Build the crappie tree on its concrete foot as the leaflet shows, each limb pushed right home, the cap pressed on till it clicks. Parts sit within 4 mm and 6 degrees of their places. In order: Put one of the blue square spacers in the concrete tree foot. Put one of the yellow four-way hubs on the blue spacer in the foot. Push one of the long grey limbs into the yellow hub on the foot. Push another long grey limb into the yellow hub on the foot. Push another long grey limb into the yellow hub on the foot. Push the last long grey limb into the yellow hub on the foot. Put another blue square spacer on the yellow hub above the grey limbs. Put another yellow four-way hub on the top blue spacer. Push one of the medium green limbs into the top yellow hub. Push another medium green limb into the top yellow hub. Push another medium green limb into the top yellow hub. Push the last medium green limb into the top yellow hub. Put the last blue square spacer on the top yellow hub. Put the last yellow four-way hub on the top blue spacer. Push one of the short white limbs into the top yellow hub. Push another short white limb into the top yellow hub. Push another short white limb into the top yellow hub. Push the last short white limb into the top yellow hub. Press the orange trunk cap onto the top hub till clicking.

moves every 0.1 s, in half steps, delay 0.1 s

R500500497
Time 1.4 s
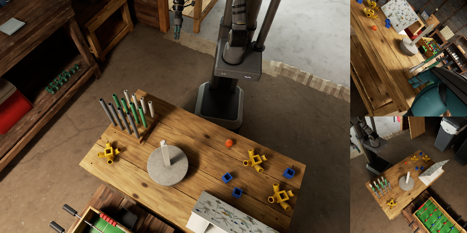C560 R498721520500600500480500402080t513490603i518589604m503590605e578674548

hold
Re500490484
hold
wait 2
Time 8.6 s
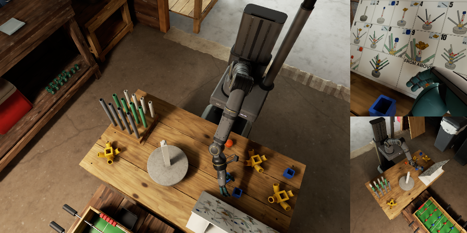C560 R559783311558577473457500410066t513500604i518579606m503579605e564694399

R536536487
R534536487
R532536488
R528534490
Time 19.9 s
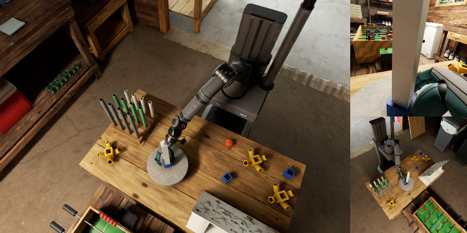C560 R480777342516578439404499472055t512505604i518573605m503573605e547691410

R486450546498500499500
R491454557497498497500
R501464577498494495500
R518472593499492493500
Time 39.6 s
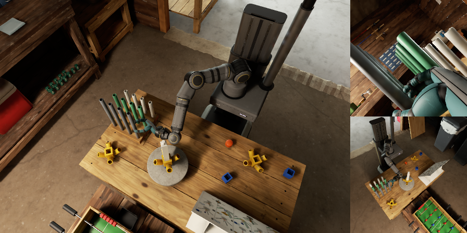C560 R439761384404493472472500596033t513517604i518562605m503563605e517723431

Rm500501500
R500500500t500503500i500496500m500496500
Rt501513501i501493501m499492502
Ri501491500m499492501
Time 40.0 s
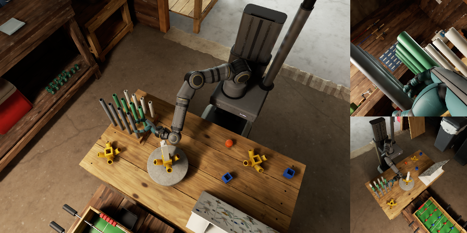C560 R439761384404493472472500596034t513516604i518562605m504563605e517723431

Rt501514500i500490499m500490500
Ri499489498m501488497
Rt501515497i499489498m501488497
Rt502523494i499489498m501488496
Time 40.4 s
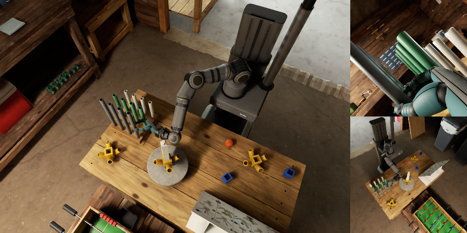C560 R439761384404493472472500596017t514525606i519555605m503555607e517723431

Rt501525493i499488497m500487495
Rt500525492
Rt500526492
Rt499526492
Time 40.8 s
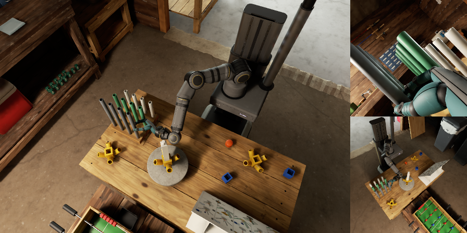C560 R439761384404493472472500596015t513525607i519553606m502552607e517723431

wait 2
R500482500
R500464500e503472503
R500446500
R500440500
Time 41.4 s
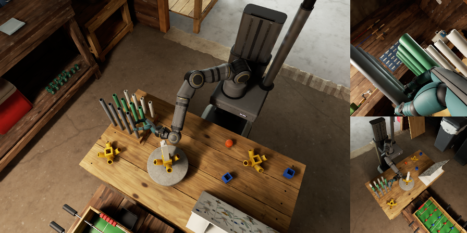C560 R439759384404494472472500596015t512525607i518553606m502552607e517721431

R500444500
R500454500
R500472500
hold
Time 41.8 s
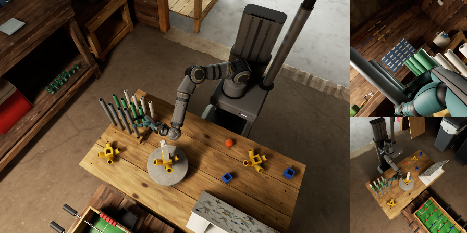C560 R439749384404494472472500596015t512525607i518553606m502553607e518715433

hold
hold
R509488495493494501500
R519478491488486502500
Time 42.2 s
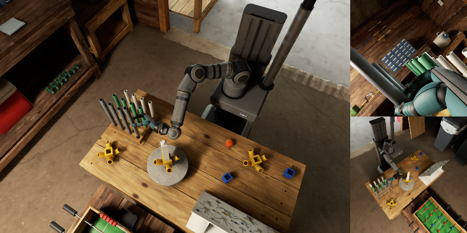C560 R439747384404494472472500596015t512525607i518553606m502553607e518714434

R529468489481476503500
R535464489476472505500
R536466492472468505500e510452543
R538470497472466505500
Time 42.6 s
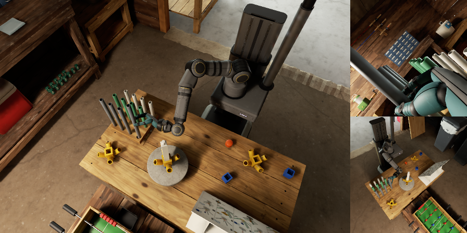C560 R443743382408488462461509591015t511525607i518553606m502553607e518708439

R537474501472466505500
R537480505471468507500
R534486508471468507500
R534490513472468510500
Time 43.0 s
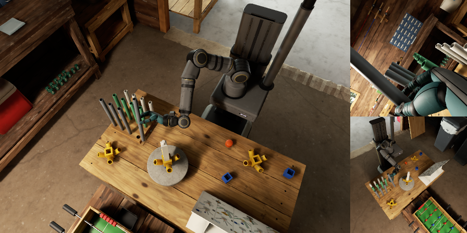C560 R450737381419477447442523578015t511525607i518553606m502553607e520701447

R533494514473466508500
R532498516472466510500
R530502517471468507500
R527506518471468507500e503502534
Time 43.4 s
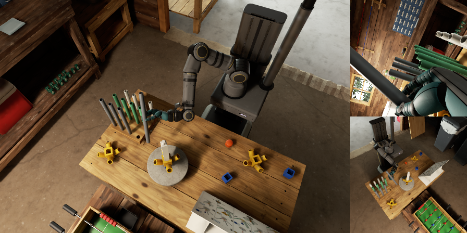C560 R456736383430464438428531563015t511525607i518553606m502553607e521699455

R527508518471468507500
R526508516470468509500
R525510513470468509500
R523512512471468507500
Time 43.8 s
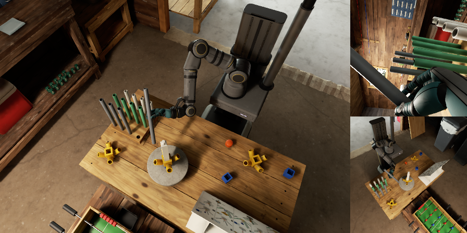C560 R463736386448447433415537538015t511525607i518553606m502553607e521700461

R522512510471468507500
R521512507473470506500e492524514
R519510502476474505500
R513508499483480504500
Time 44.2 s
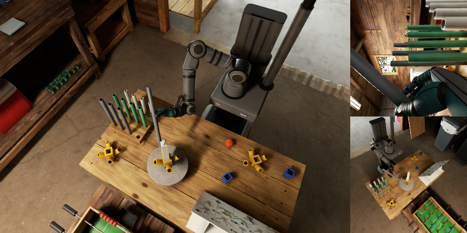C560 R467738388463433435408538513015t511525607i518553606m502553607e520705465

R507504499490488502500
hold
hold
R500500500
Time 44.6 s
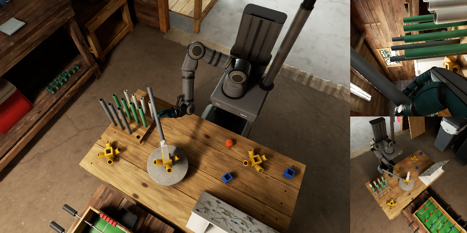C560 R469739388470428438407537502015t511525607i518553606m502553607e519707466

hold
R501500498
R501502492496502500500
R502506486493504501500
R503508484495504502500
R502508486
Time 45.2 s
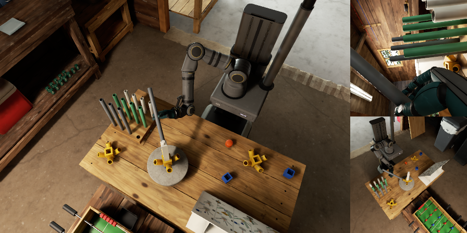C560 R470739387470426440407536502015t511525607i518553606m502553607e518709465

R502506490
R502508490
R502508490
R502508490
